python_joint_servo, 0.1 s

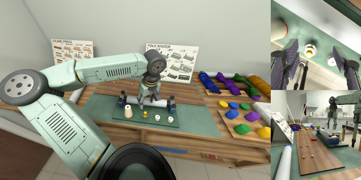R joints -63 110 69 133 64 92 81, 545 -48 128, 4 2 -100, 42 -91 0, 59. Torso joints 617. Base. Head 2 45. Camera 237 3 529, 71 2 -71, 3 -100 0
arm.servo_j([-1.102, 1.914, 1.197, 2.322, 1.114, 1.601, 1.418])
arm.gripper.move(0.059)
torso.move(0.617)
base.move(0.000, 0.000, 0.000)
head.move(0.032, 0.785)

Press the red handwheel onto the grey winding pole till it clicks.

arm.servo_j([-1.039, 1.935, 1.256, 2.255, 1.165, 1.614, 0.972])
arm.gripper.move(0.076)
torso.move(0.618)
